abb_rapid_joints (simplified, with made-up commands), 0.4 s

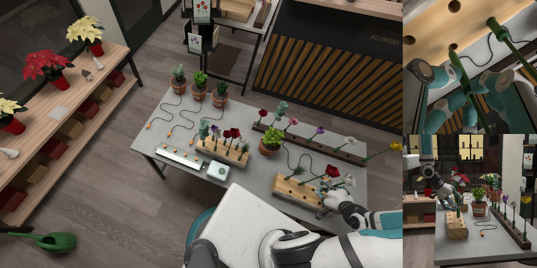R joints 41 44 135 -62 -37 5, 444 -150 154, 57 22 -79, 77 21 61, 40, tips 0 -28 147, 13 -3 143, 16 23 147, -16 23 147, -11 -3 143. Torso joints 886. Base. Camera -5 221 994, 39 27 -88, 56 -83 0
MoveAbsJ [40.6,44.4,135.2,-62.5,-37.4,5.5], v10, fine, tool0;
g_MoveTo 40.2;
Set_thumb [0.0,-28.4,147.0];
Set_index [13.2,-3.1,143.4];
Set_middle [16.4,22.6,146.7];
Set_ring [-16.4,22.6,146.7];
Set_little [-11.2,-2.7,142.7];
Set_torso [886.0];
Set_base [0.0,0.0,0.0];

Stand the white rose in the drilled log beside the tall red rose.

MoveAbsJ [40.8,45.0,134.9,-62.2,-37.4,4.9], v20, fine, tool0;
g_MoveTo 40.5;
Set_index [4.5,-2.2,138.6];
Set_middle [16.3,22.6,146.7];
Set_ring [-16.3,22.6,146.7];
Set_little [-2.8,-2.2,137.9];
